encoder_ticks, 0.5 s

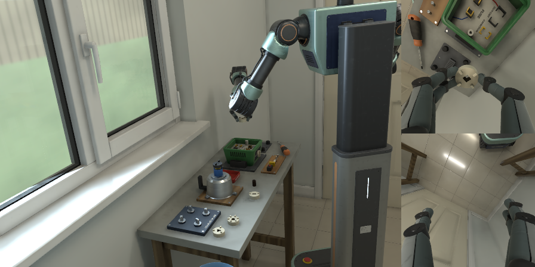R joints 38 15 58 12 -97 -98, 598 -367 164, 0 0 -100, 0 100 0, 126, tips 0 -75 146, 12 74 147, -12 74 147. L joints -2 33 114 35 -107 -76, 398 361 186, 1 0 -100, -1 100 0, 33, tips 0 24 145, 12 -25 146, -12 -25 146. Torso joints 870. Base. Camera -1371 730 745, 94 -8 -33, -12 -99 -10
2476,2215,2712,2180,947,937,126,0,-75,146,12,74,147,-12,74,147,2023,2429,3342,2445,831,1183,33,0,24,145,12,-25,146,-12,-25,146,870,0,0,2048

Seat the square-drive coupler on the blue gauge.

2476,2215,2712,2180,947,937,126,0,-75,146,12,74,147,-12,74,147,1999,2474,3389,2496,824,1151,18,0,-3,132,12,-1,137,-12,0,137,870,0,0,2048
